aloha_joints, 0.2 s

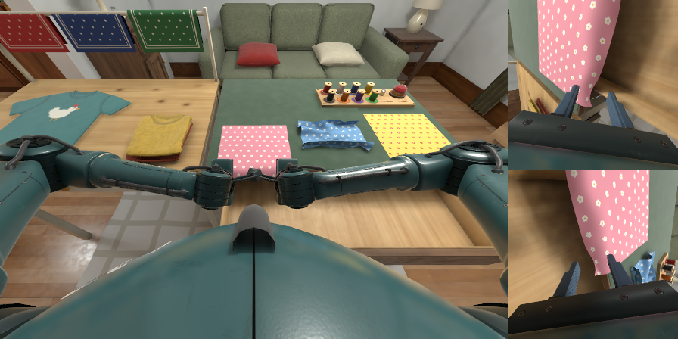R joints 67 32 -99 125 21 -90 9, 424 -81 790, 66 -1 -75, 75 -1 66, 50. L joints 69 31 -101 126 22 -90 10, 422 77 792, 66 0 -75, -75 0 -66, 50. Torso joints 317. Base. Head 0 52. Camera 104 0 1238, 62 0 -79, 0 -100 0
[1.210, 0.549, -1.758, 2.193, 0.386, -1.569, 0.168, 0.46, 1.178, 0.561, -1.729, 2.186, 0.375, -1.576, 0.150, 0.45, 0.317, 0.000, 0.000, 0.000, -0.001, 0.908]

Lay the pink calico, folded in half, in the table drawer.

[1.188, 0.531, -1.846, 2.200, 0.192, -1.602, 0.243, 0.46, 1.160, 0.549, -1.821, 2.195, 0.180, -1.594, 0.222, 0.45, 0.316, 0.000, 0.000, 0.000, -0.001, 0.908]
